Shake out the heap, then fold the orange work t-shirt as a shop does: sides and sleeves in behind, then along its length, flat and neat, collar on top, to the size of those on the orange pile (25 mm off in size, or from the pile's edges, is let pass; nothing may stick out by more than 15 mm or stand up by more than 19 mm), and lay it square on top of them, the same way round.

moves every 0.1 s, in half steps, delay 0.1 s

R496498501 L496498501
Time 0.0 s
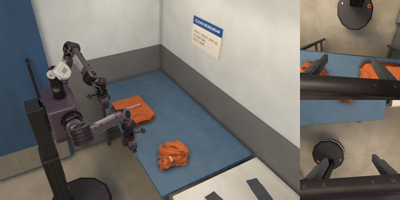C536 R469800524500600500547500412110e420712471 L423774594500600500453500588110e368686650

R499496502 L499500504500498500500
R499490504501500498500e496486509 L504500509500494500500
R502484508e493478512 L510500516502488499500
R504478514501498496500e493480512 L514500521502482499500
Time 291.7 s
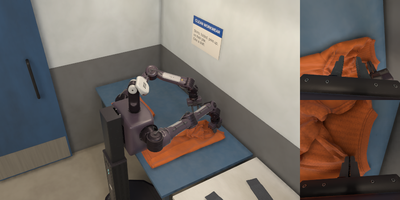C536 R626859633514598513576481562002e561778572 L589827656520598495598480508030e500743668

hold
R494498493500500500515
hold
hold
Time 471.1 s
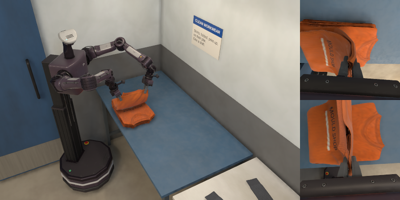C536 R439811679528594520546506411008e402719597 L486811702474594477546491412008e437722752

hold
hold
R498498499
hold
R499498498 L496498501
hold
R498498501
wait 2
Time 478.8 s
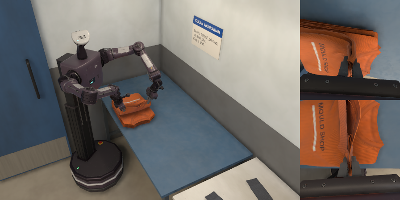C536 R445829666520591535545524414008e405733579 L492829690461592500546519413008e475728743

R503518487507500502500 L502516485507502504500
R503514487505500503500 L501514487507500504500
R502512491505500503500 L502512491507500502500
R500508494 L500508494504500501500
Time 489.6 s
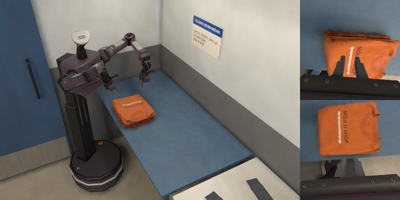C536 R430797677530594516546500411017e408705598 L481811721485599492546500411024e454726786

L466548536507500488503
R498500499 L468552529504500493500
L471556524
L476554519e488530516
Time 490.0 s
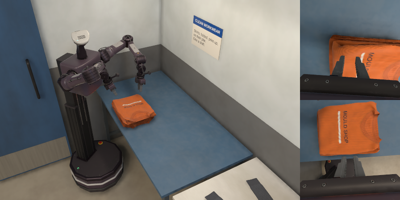C536 R430797677530594516546500411017e408705597 L475823728492600496546500411027e448734793

L479546516e490526509
L483534513e493516506
L487522507e497510503
Le500506500
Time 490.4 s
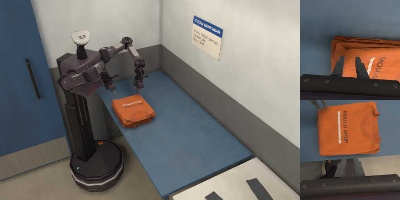C536 R430797677530594516546500411017e408705597 L471833732492600496546500411027e446739796

L496502501
hold
hold
hold
L498502499
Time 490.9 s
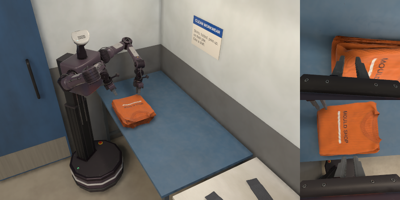C536 R430797677530594516546500411017e408705598 L471834732492600496546500411027e445740796

L498506499
L498508499
L498510499
L498510499
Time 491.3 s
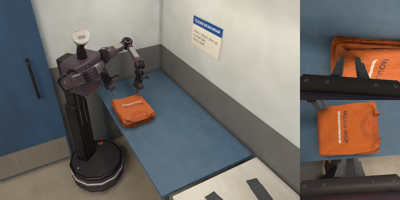C536 R430797677530594516546500411017e408705598 L471835732492600496546500411027e445740796

L498508499
L498508499
L498508501
L498508501
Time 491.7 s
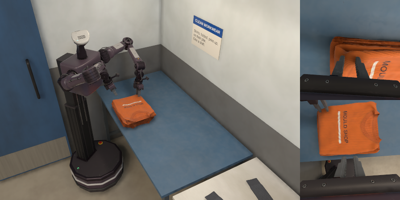C536 R430797677530594516546500411017e408705598 L471838732492600496546500411027e446740795

L498508499
L498508499
L498508499
L496510499
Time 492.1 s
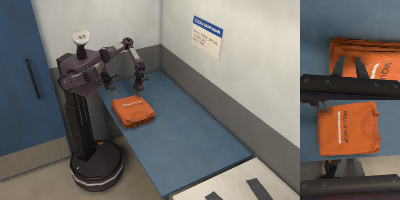C536 R430797677530594516546500411017e408705598 L471840732492600496546500411027e447740795

Re500500500 L498510499e503508497
L498508499e501508498
L496508501e505504497
L498508499e507502496
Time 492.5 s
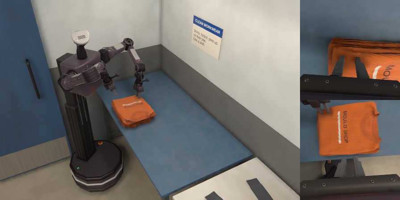C536 R430797677530594516546500411017e408705598 L470843732492600496546500411027e447742794

L498510499e505502497
L498510499e505502497
L498508499e505500497
L498506501e503500495
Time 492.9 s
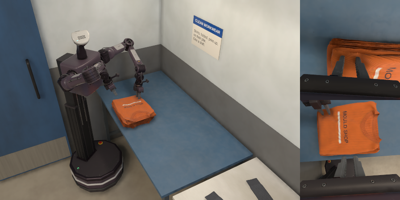C536 R430797677530594516546500411017e408705598 L471845732492600496546500411027e448742794

Le501500496
hold
L498498501
hold
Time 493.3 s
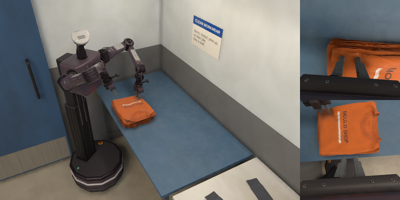C536 R430797677530594516546500411017e408705598 L471845732492600496546500411027e448742794

L498502499
hold
hold
hold
L498494501
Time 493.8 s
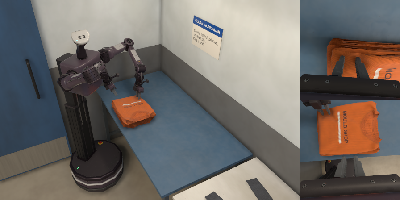C536 R430797677530594516546500411017e408705598 L471845732492600496546500411027e448742794

L498486501
L498478501
L498468499
L498460499
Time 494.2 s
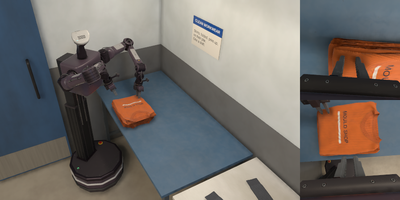C536 R430797677530594516546500411017e408705598 L471841732492600496546500411027e447742795

L496458499
L489460497498500501500
L482462494499498502500
L475464492499500504500
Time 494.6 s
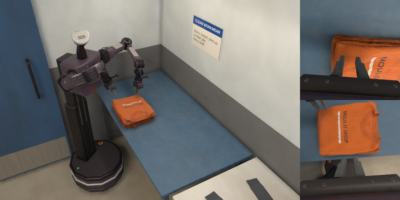C536 R430797677530594516546500411017e408705598 L469832732492600495546499411027e444741797

L472466489499500504500
L472470489497500505500
L475476492
L482480494499500502500
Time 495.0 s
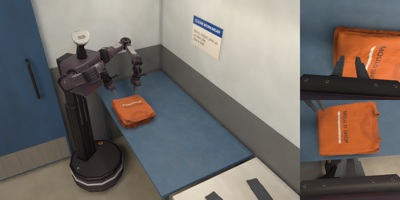C536 R430797677530594516546500411017e408705598 L464826730489599494546500411027e442741798

L486486495
L491492498
hold
hold
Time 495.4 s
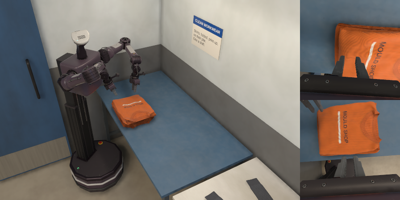C536 R430797677530594516546500411017e408705598 L462823729488599493546500411027e441741799

hold
L498500499
hold
R498500499e507494502 L498500499e507484496
Re512490505 Le509474494
Re514488507 Le509470494
R496502499e516488506 Le509468494
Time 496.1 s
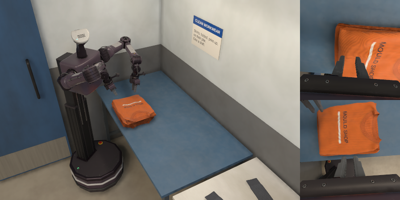C536 R430797677530594516546500411017e409704598 L462823729488599493546500411027e442738798

Re516484506 Le511464493
Re517484508 Le513464493
Re516484506 Le512464491
Re516486506 Le514464490
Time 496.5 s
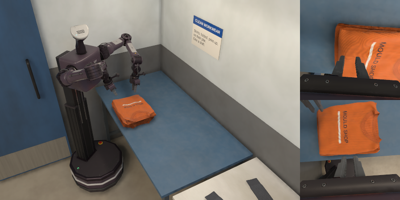C536 R430797677530594516546500411017e413700600 L462823729488599493546500411027e444731797

R498498499e514486507 Le514466490
Re512488505 Le512470491
Re509490504 Le510474491
R496498499e507492502 L498496499e509480494
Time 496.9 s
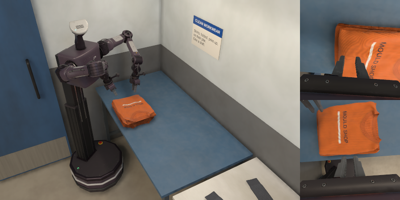C536 R430797677530594515546500411017e416697601 L462824729488599493546500411027e446723795

Re504496499 Le507486494
hold
hold
hold
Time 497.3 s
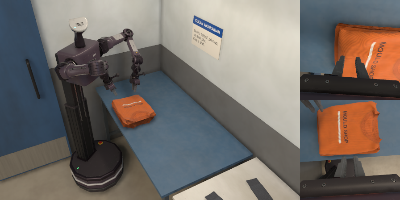C536 R430797677530594516546500411017e417696602 L462823729488599493546500411027e448720794

R498498501
R496504507501500502500 L496498501
R494512516502500506500 L496500501
R492520525502500508500 L498502501
R490528534501498510500 L498502501501500498500
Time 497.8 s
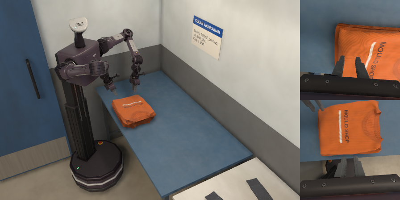C536 R430798678529594516546501411017e418697603 L462823729488599493546500411027e447720795

R490534542502498514500 L498504501
R488538549504498515500 L499504502501500498500
R488540549504498515500e520534538 L499504502
R488540549502500516503e519536541 L498504501501500498497e501504498
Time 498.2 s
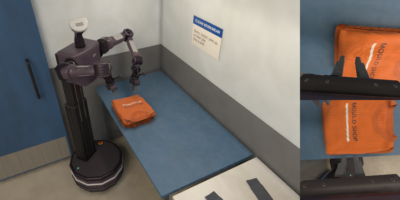C536 R429805687520596517546506412017e423704611 L462825729489599494546500411027e448720794

R488540549502500516500e516560531 L498504501503500497497e504506499
R488540549504498515500e511582520 L499504502
R489540546504498515500e505590519 L500504500501500498500
R489540546504498514500e500590525 L498506501
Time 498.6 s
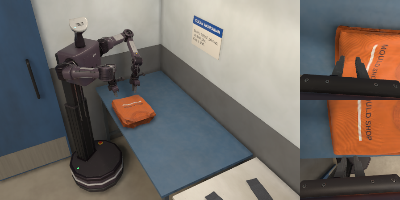C536 R426815699506598520546515412017e427717618 L463826730491599496546500411026e448722794

R490546540e494586526 L497518503
R492552533501500502500e489582521 L497528505499500498500
R494548526e485574522 L499528504
R495542522e487556520 L499524502
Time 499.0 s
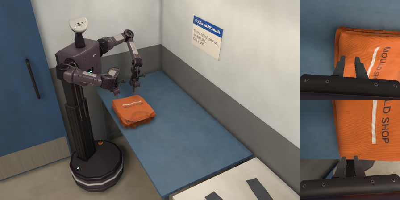C536 R425826709499598521545519413020e426737623 L463830731492600496546500411024e449722793

R496532516e491532515 L498518501
R497520511e495516514 L498512501e503508497
R497508505 Le499508498
hold
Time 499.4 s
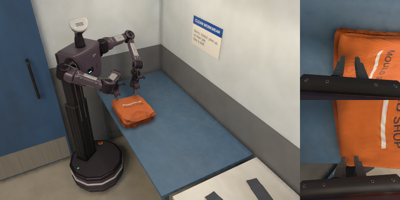C536 R424834713499598521545519413020e423745627 L463835731492600496546500411024e450723792

hold
L498498499
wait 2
R498502499 L498500499
R498506499e494516502 L498506499
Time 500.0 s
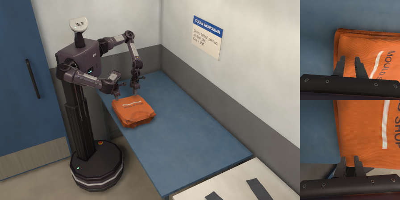C536 R424834713499598521545519413020e423745627 L463835731492600496546500411024e450724792

R498510499e492522500 L498508501
R498510499e492520500 L498508501
R498508501e494514502 L496510499
R496510501 L496510499
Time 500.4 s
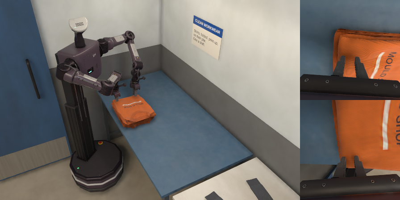C536 R424836713499598521545519413020e422749627 L463837731492600496546500411024e450724792

R496510499 L498508501
R498508501 L498508501502502499500
R498510499 L498510499
R496510499 L498510499500500500500
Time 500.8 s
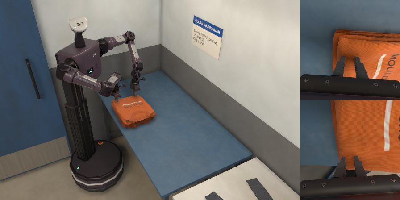C536 R424838713499598521545519413020e421751627 L463839731492600496546500411024e452725791

R498510499 L498508499500500500497
R498510499 L498508499
R498510499 L498510499
R498510499 L498510501
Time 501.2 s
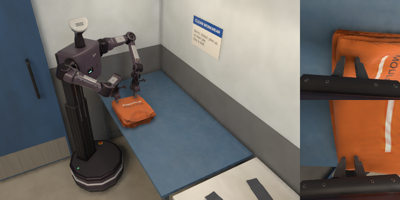C536 R424841713499598521545519413020e421752627 L463842731492600497545501411024e453726790

R498510499 L498508501
R496510499 L498508499
R496508499 L498508499
R498506499 L498504501
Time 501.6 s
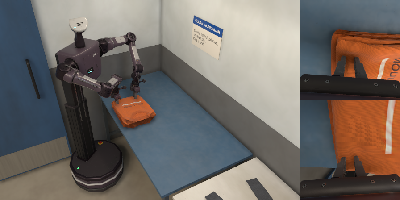C536 R424843713499598521545519413020e420753627 L463844731492600496546500411021e454727789

hold
hold
R496504501 L496502501
R494504502 L497502503
R495502503 L495502505
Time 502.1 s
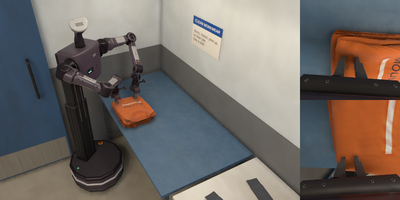C536 R424843713499598521545519413020e420753628 L463844731492600496546500411021e454727789

R493502504
R493504504 L495500505
R493502506 L493500506
L495502505
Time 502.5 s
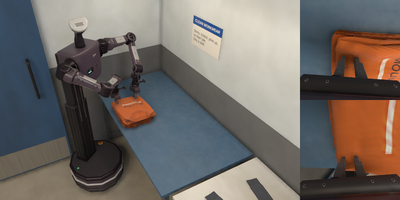C536 R424843713499598521545519413020e420753628 L463844732492600496545500411021e453727789

hold
hold
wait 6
R496502499 L498500501
R497504497 L498500499
